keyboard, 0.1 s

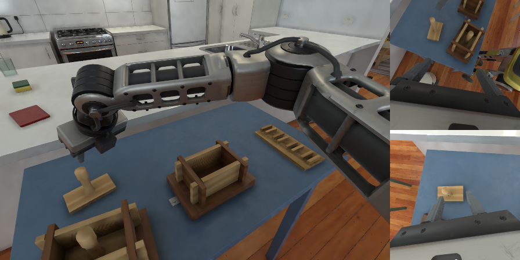R -235 289 334, -44 83 33, 61 0 79, 52. L -365 203 80, 43 82 39, 67 0 -74, 110. Base. Camera 445, 0 57 82, 100 0 0

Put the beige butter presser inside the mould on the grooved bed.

R> a12 f4 s2 q1
